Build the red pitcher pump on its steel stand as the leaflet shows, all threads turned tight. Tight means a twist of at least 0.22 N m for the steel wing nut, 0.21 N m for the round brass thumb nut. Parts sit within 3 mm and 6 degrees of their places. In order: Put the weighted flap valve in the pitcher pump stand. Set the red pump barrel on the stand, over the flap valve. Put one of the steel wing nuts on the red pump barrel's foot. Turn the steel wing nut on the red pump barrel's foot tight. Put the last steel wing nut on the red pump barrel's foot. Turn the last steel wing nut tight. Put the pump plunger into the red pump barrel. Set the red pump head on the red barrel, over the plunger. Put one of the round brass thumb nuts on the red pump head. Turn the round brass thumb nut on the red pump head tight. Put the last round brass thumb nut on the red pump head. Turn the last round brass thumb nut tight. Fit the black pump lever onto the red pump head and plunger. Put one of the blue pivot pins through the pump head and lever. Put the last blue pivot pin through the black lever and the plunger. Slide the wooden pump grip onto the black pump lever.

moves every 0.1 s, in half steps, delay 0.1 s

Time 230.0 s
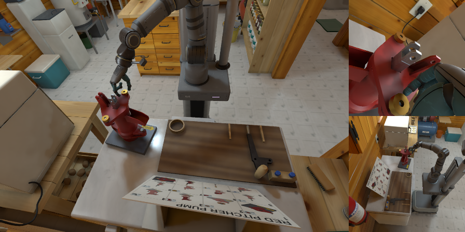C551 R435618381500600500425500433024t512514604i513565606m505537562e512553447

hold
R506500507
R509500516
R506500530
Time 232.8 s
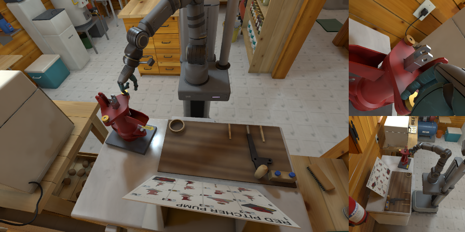C551 R442619381500600500426501433018t512514604i514554604m505537562e515553453

R458500544i498515502
R469500553i496517501
R484502554i494518501
R497502542i490516500
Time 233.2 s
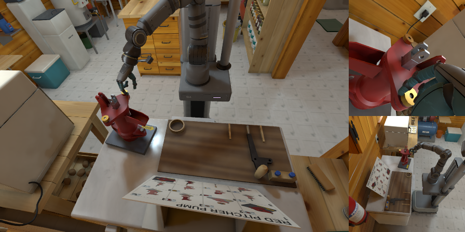C551 R442618384501600500428500431021t512514604i521561605m505537562e514553454

R509502521i487512499
R510502495i484506499
R507502475i483500499
R490502469i485497499
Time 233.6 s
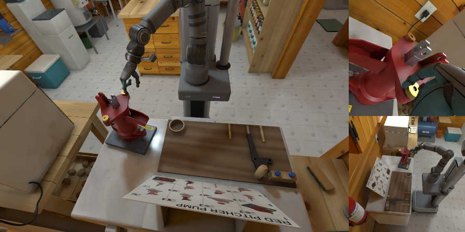C551 R445618385500600500428500431028t512514604i518573605m505537562e516554458

R475502471i489497499
R459502489i492499499
R449502504i493502499
R448500506i493506499
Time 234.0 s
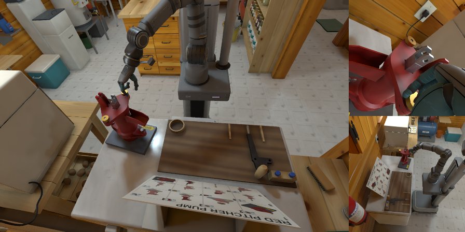C551 R443619381501600500427501432021t512514604i512559605m505536562e515553453

R447500504i492511500
R453500506i492515500
Ri491520501
Ri492519499
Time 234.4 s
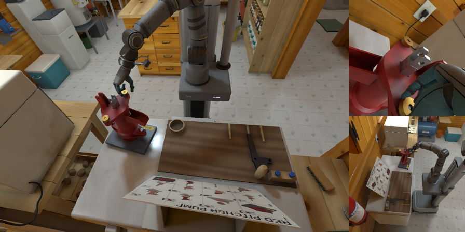C551 R437619380501600500426501432023t512514604i511563605m505537562e513553448

Ri499500500
Ri502493500
hold
R499500497i502495500
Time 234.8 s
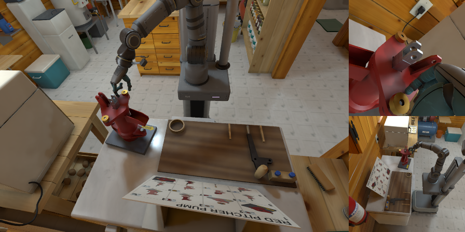C551 R435619381500600500426500433025t512514604i511568605m505537562e513553447

hold
hold
R499500497
hold
R499500497
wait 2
R501482498
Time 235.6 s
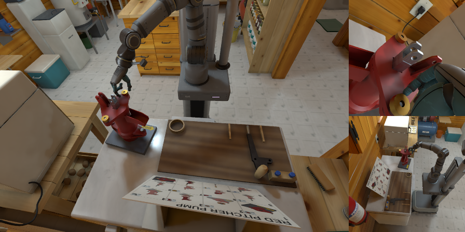C551 R435619381500600500425500433024t512514604i513565605m505537562e513553447

R499460497500498500500
R499434491499494504500
R498416482497486507500
R498404471494472515500
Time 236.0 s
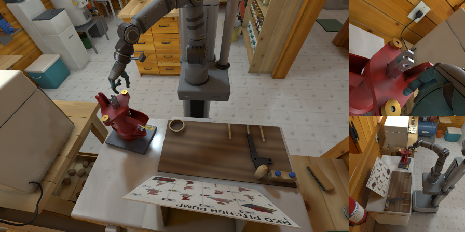C551 R435612380499600500427499432024t512514604i513565605m505537562e513553448

R499400463492460522500
R499418463487448529500
R500446466485440535500
R499478470482428542500e480506535
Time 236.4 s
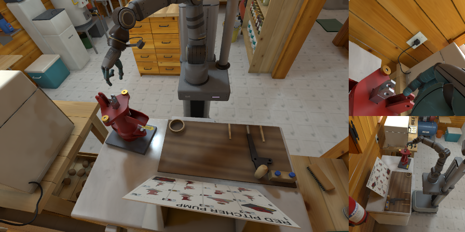C551 R435597374487599493445487417024t512514604i513565605m505537562e513553450

R499498474480416548500e462512550
R498508482478408554500e433524571
R497516490479404556500e403542587
R496520499479402556500e379564595
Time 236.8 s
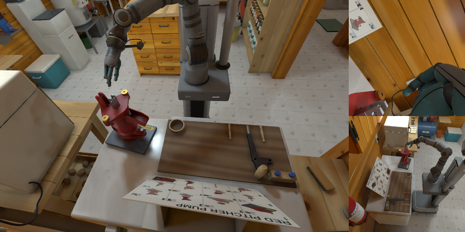C551 R434595370469591471495468405024t512514604i513565605m505537562e508555458

R496526505479402556500e369582585
R497526514477402555500e374594568
R498528523476402557500
R499536538476402557500
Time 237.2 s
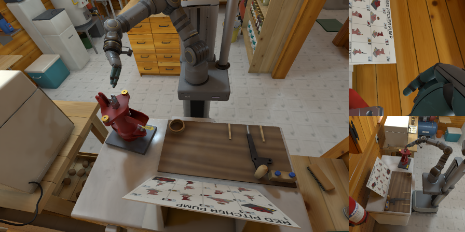C551 R434598370467574442556465425024t512514604i513565605m505537562e488566472

R499546549477402555500
R499560559480404554500
R499568564480408552500
R502570558484426543500
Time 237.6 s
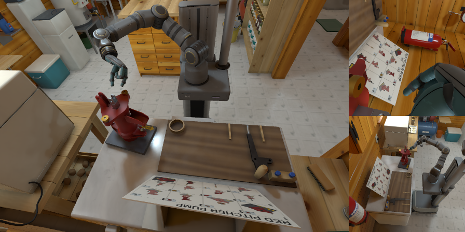C551 R434605378486557419595483472024t512514604i513565605m505537562e472583476

R502566546489448530500e472542494
R503552520494470517500
R503540499
R501530481
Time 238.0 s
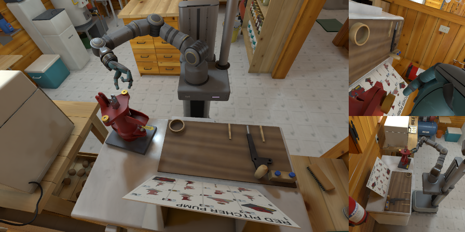C551 R435615384502550413600499502024t512514604i513565605m505537562e466592475

R501524475
R501516481
hold
hold
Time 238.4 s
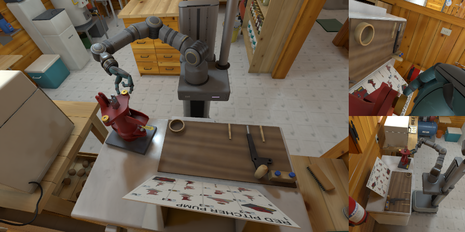C551 R435619381503550413600499503024t512514604i513565605m505537562e464594474

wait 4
R501498498
hold
hold
R500498500t500504500i500495500
R502498501502500501500
Rt500504500i500495500
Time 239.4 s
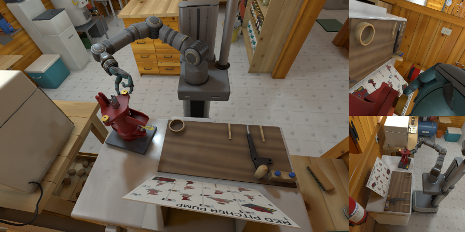C551 R435619381503550413600500503023t512515604i513564605m505537562e464594474

Rt500504500i500494500
Rt500504500i500494500
R501500498500502500500t500504500i500499500
R503500499499522502500t500504500
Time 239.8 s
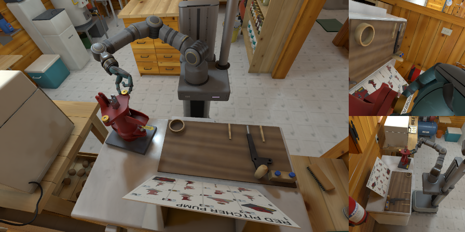C551 R436619382503550414600500503015t512520605i513558606m505537562e464593474

R505498498499544502500t501506499i501491498
R510498497500562500500t502518494i503477492m500500498
R510498497500568500500t503528488i505467485m500500497
R508500497500570500500t503531486i506467484
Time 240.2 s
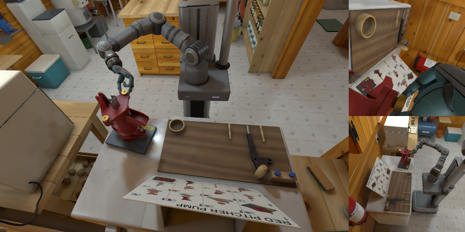C551 R436619382486550415599500484011t513523604i513556605m505537562e470591481

R508500497500568500500t504532485m500500497e580454543
R505500498500550500500
Rm500500497
hold
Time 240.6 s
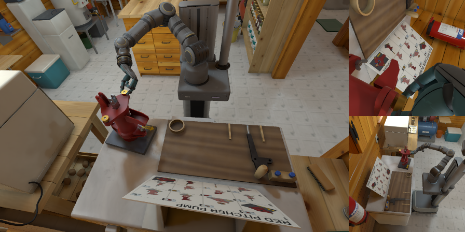C551 R436619381456550426586500449010t512523604i513555605m505537558e482584488

hold
Rm500500498
hold
Re506488496
Rt506532485m500501498e515468484
